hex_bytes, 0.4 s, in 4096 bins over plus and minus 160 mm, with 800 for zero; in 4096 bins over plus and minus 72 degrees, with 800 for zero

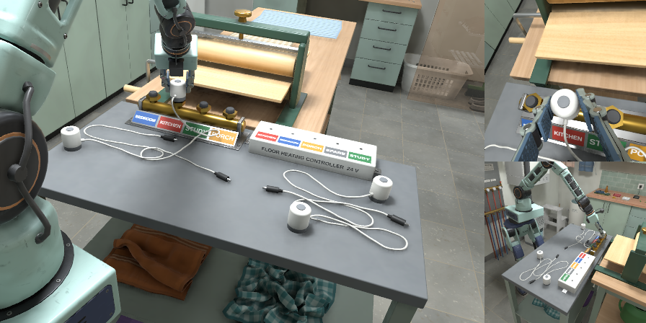R -137 423 1000, -7 79 61, 99 0 11, 40. Base. Camera 538, 4 55 84, 100 -8 0

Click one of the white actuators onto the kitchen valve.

7AF7FB85F800800800FDF800800800
